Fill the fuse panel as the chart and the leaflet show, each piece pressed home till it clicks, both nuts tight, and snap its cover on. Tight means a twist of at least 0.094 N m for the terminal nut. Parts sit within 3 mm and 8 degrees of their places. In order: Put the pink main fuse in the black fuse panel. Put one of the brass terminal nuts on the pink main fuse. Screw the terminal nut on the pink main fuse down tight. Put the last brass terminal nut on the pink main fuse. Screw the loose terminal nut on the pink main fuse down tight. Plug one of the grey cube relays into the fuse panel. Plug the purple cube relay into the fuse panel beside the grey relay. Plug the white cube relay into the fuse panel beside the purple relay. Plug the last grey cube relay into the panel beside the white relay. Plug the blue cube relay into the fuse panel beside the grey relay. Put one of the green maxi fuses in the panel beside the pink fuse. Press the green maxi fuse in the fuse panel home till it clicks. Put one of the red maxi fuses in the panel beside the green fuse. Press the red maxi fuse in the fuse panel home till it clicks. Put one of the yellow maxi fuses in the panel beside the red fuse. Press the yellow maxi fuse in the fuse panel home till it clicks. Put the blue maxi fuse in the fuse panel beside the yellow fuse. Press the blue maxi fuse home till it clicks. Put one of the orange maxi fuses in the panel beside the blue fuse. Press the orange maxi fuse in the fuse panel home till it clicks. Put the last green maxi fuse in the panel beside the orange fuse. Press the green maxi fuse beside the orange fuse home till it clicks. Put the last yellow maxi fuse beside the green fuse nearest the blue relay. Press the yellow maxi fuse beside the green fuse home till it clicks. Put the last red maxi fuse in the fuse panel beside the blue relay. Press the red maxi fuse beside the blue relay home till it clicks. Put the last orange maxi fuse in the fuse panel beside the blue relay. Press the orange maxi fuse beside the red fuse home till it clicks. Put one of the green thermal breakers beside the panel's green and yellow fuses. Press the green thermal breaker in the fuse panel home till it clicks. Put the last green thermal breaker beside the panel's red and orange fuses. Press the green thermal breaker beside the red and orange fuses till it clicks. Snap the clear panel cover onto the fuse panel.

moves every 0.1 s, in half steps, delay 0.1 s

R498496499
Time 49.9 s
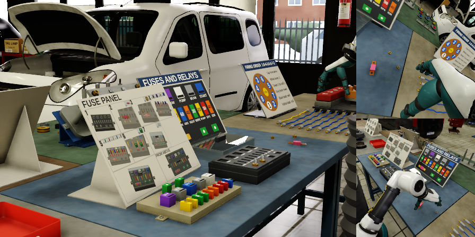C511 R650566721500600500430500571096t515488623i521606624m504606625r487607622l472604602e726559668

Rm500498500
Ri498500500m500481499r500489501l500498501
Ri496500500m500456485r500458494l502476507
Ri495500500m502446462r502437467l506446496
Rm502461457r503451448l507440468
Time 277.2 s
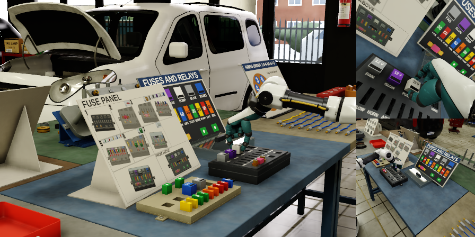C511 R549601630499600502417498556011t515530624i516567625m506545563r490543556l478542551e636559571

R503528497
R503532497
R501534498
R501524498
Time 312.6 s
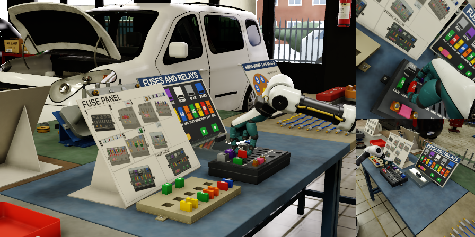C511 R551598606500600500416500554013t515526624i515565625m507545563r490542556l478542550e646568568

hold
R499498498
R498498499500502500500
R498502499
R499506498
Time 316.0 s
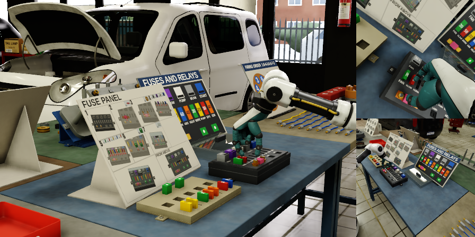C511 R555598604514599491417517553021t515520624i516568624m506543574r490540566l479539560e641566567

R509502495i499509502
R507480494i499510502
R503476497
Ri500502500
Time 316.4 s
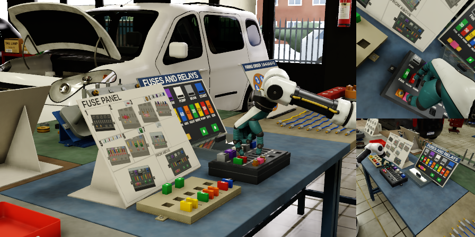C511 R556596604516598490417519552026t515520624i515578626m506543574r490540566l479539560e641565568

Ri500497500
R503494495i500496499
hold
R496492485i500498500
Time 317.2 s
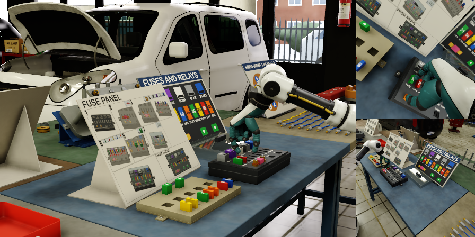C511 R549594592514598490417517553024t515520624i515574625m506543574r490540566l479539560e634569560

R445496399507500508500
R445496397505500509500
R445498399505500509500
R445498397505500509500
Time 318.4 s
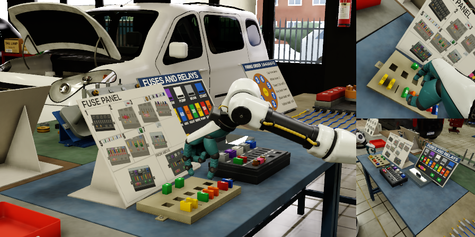C511 R516594534501600500416501554024t515520624i515574625m506543574r490540566l479539560e612570509

R463538432
R479554458
R491552484
R500538494
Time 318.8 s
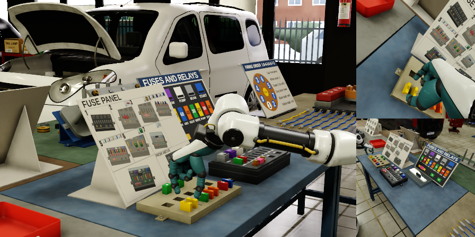C511 R508604522500600500416500554024t515520624i515574625m506543574r490540566l479539560e608565500

R504516499
hold
hold
R501502498t500504500i500495500
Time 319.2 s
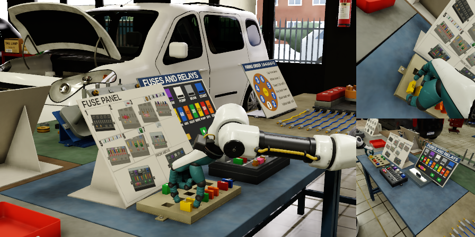C511 R509606522500600500416500554024t515520624i515574625m506543574r490540566l479539560e609566501

R502508499
R502506499t500504500i500494500
Rt500504500i500494500
Ri500494500
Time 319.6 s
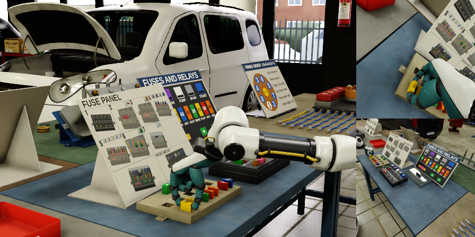C511 R508608522500600500416500554017t515524624i515568626m506543574r490540566l479539560e609566501

Rt500504500i500499499
Rt500502500i501495499
R503494497t500508498i501489497m500500498r500501498l500501499
R501476498t501514496i502483495m500500497r500500497l501500497
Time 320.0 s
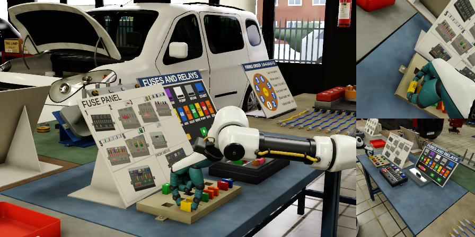C511 R508608522500600500416500554014t515525625i515566626m506543574r490540566l479539560e609566501

R502454499t501517495i503482494m500500497r500500497l501500497
R506428505i503482495m500500497r500500497l501500497
R513418515m500500497r500500497
R525432543m500500497r500500497l500500498
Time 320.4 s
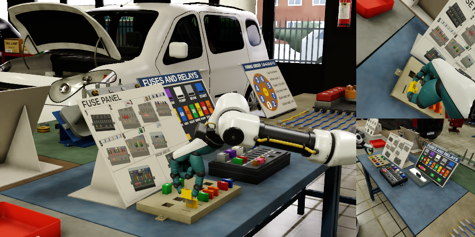C511 R509596523500600500416500554013t515526624i515565626m507543570r490540561l479539556e608565501

R540458574m500500497r500500497l500500498
R548482592
R551490597m500500497r500501498l500501498
R551496596
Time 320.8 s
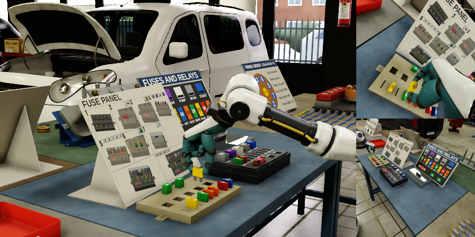C511 R518591540500600500416500554013t515526624i515565626m507543566r490540558l479540553e612570511

R550496594m500500497r500501498l500501498
R550496594
R551494596
R551496596m500501499r499501499l500501499
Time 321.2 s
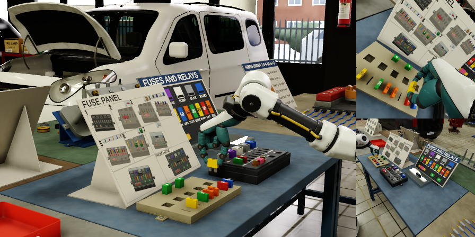C511 R527591558500600500416500554013t515526624i515565626m507543564r491541557l478541551e617574523

R551496596
R550496594
R550496594
R551496596
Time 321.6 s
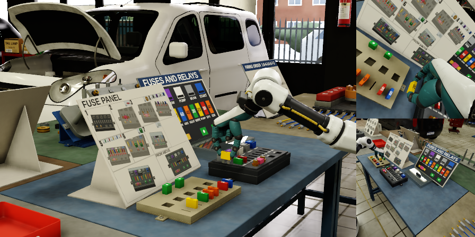C511 R538591580500600500416500554013t515526624i515565626m507544563r490542556l478542551e629574547

R551496596
R553494595
R550496594
R547504588
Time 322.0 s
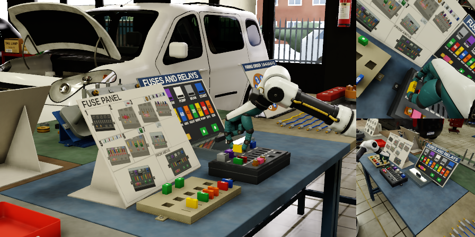C511 R548591600500600500416500554013t515526624i515565626m507544563r490542556l478542551e642568565

R541514577
R530528552
R516536525
R506526507
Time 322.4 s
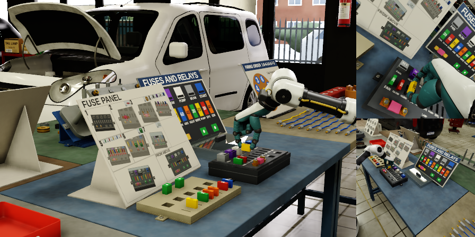C511 R554596612500600500416500554013t515526624i515565626m507544563r490542556l478542551e649564572

hold
R501498498
hold
hold
R501496498
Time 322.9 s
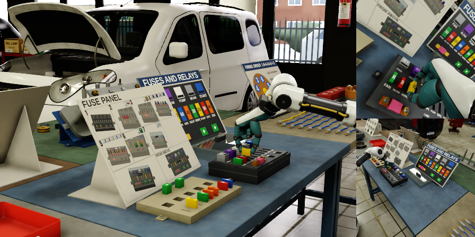C511 R554598612500600500416500554013t515526624i515565626m507544563r490542556l478542551e649565572

hold
R499496498
R498498499501502498500
R498502499
R499506496
R501510498
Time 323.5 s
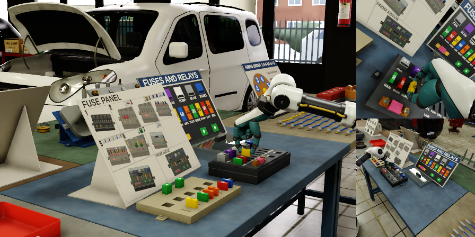C511 R554599612501600500416501554013t515526624i515565626m507544563r490542556l478542551e648565571

R501512498
R501512498t502517495m500501500r500501500
R501512498
R502514499
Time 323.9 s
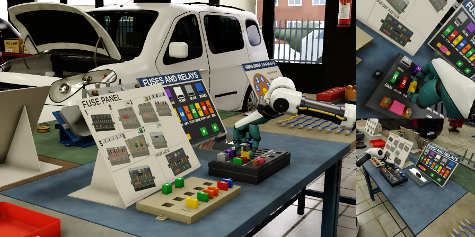C511 R553601612501600501416500554013t515526624i515565626m507545563r490542556l478542551e648566570

R502514499
R501512498
hold
hold
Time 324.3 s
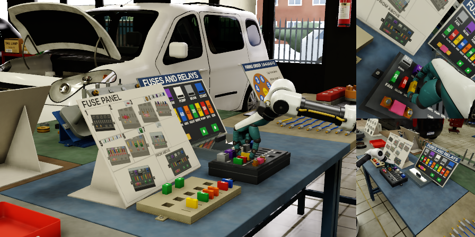C511 R553602612501600501416500554013t515526624i515565626m507545563r490543556l478542551e648567569

hold
R501504498t501508499i501491498
R501498498500500500500t500501500i500500501
R501496498t500498500i500502500
R501494498t500496500i500504500
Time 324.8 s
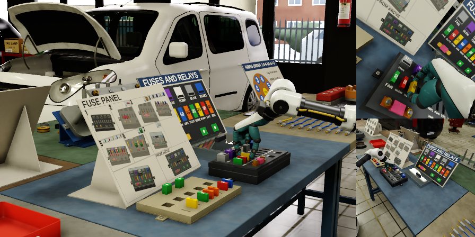C511 R553602612501600501416500554015t515525624i515566626m507545563r490543556l478542551e648567570

R501480498t500493500i500508499m500500502r500499502l500499501
R501470496t500493500m500499506r500497503l501497503
R503466495t500498500r500498506l501498505
R507472494i500501500m499500506r500499504
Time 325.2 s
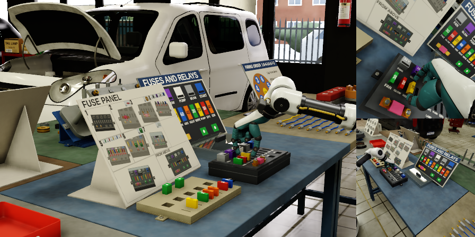C511 R553599612501600501416500554026t515518624i515574625m507544567r490540559l478539553e648565571

R512478492493500492500m499499505r500500503l500500502
R518486491487500483500i500499500m500499505r500500502l500500502
R521488486483498478500m500500502r500500502
R523494485485498477500m500500501r500500502
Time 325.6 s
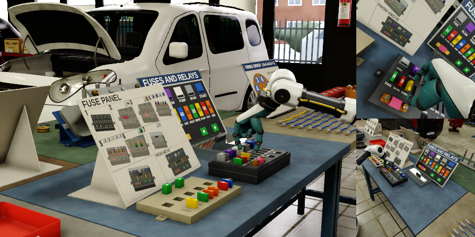C511 R556595611508600495416509554024t515519624i515574626m506543573r490540563l478539557e646563572

R516504489492498486500m500500501r500500502l501500502
R508514493496500495500r500500502
R503522497l500500502
R503524497l500500501
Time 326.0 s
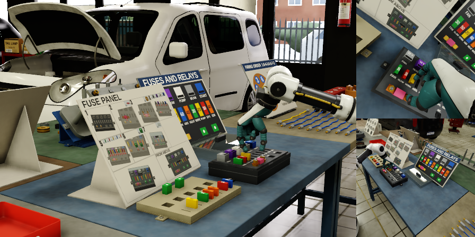C511 R559596609516598490417519553024t515519624i515573625m506543574r490540565l479539559e645563572

R503530497
R504534499i500505501
R504532499i499506501
R507524496i499508502
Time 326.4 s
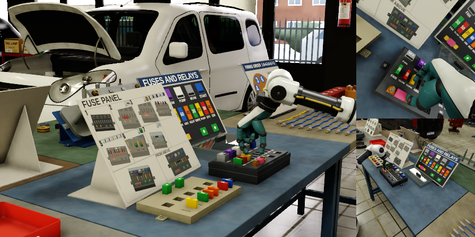C511 R558598609514599491417517553021t515519624i516568624m506543574r490540566l479539559e644563571

R509502495i499510502
R507478496i499511502
R504476499i499510502
Ri499503501
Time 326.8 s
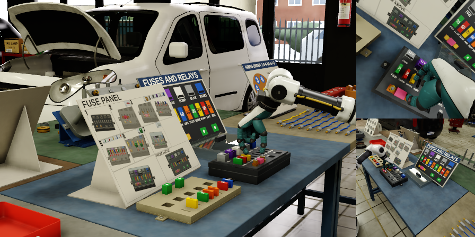C511 R559596609516598490417519553026t515520624i515577626m506543574r490540566l479539560e645562572

R503492495499500498500i500496500
hold
Ri501496499
R494492485501500502500i500498499
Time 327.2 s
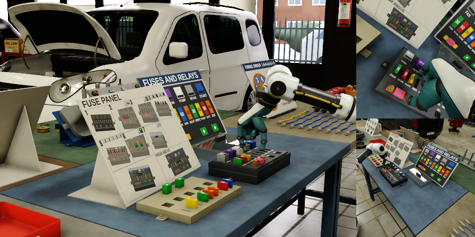C511 R559595609517598489417520553025t515519624i515576626m506543574r490540566l479539560e644562572

R482486461503500503500
R467484430506500507500
R457488409508500512500
R451494398508500514500
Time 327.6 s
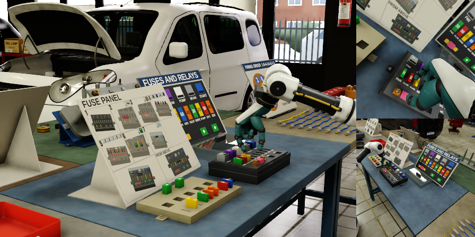C511 R554594600513599492417515553024t515519624i515574625m506543574r490540566l479539560e641568565

R448498394508500514500
R448500394508500514500
R448502392508498512500
R453516405507498510500
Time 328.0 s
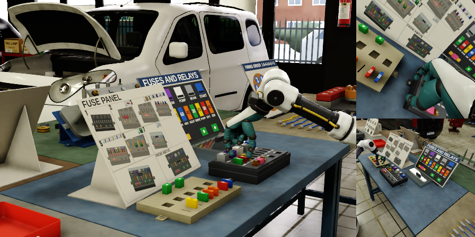C511 R543594579503600498416504554024t515519624i515574625m506543574r490540566l479539560e632577545

R464538427
R480554454
R492554479
R500540494
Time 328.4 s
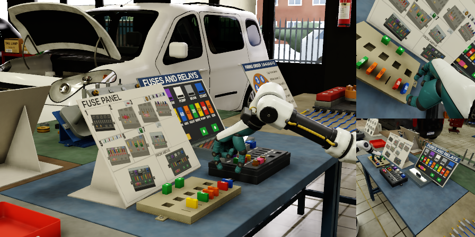C511 R536602566500600500415500553024t515519624i515574625m506543574r490540566l479539560e630581533

R502518499
hold
hold
hold
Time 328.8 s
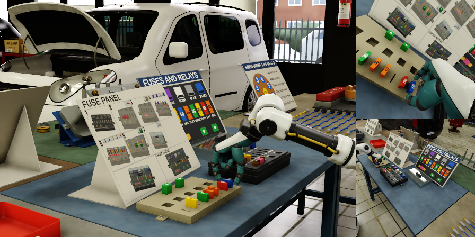C511 R536606566500600500415500553024t515519624i515574625m506543574r490540566l479539560e631581533

R501502498500502500500t500504500i500496500
R501508498
Rt500504500i500496500
Rt500503500i500496500
Rt500503500i500496500
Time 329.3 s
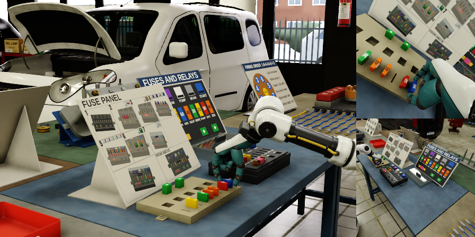C511 R536608566500600500416500554018t515523624i515570625m506543574r490540566l479539560e631581532

Rt500503500i500496500
Rt500503500i500496500
R501494498t500502500i500497500
R501476498t500508498i501491498m500500498r500500498l500500498
